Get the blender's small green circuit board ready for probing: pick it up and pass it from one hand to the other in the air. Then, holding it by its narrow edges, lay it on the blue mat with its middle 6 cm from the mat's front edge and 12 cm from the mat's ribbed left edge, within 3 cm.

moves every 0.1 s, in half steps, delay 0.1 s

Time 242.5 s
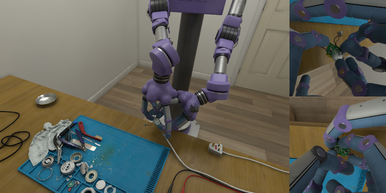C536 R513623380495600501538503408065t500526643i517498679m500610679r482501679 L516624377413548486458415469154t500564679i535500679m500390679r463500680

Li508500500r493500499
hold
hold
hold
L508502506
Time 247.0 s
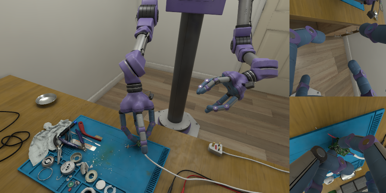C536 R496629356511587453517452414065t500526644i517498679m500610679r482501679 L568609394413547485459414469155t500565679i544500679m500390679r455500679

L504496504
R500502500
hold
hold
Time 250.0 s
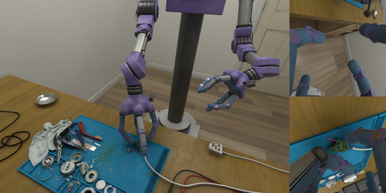C536 R496631356511588454515453413065t500526644i532500679m500610679r468500679 L569608395413548486458415469155t500565679i544500679m500390679r455500679

R488460514
R475454523
R464448532
R455448537
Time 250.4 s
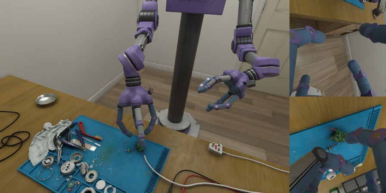C536 R494622359511588454515453413065t500526644i532500679m500610679r468500679 L569608395413548486458415469155t500565679i544500679m500390679r455500679

R455448537
R460452533
R464460529
R473470521
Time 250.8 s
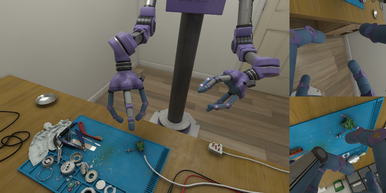C536 R485611367511588454515453413065t500526643i532500679m500610679r468500679 L569608395413548486458415469155t500565679i544500679m500390679r455500679

R481480515
R490488507
hold
hold
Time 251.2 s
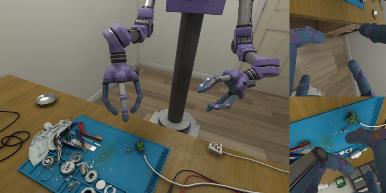C536 R480606370511588454515453413065t500526644i532500679m500610679r468500679 L569608395413548486458415469155t500565679i544500679m500390679r455500679

hold
hold
hold
hold
hold
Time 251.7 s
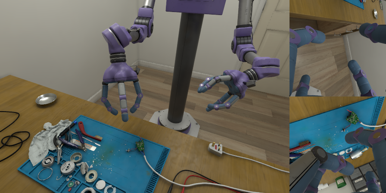C536 R480606370511588454515453413065t500526644i532500679m500610679r468500679 L569608395413548486458415469155t500565679i544500679m500390679r455500679

hold
hold
hold
hold
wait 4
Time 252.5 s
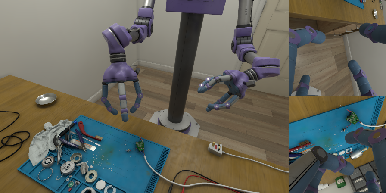C536 R480606370511588454515453413065t500526644i532500679m500610679r468500679 L569608395413548486458415469155t500565679i544500679m500390679r455500679

done
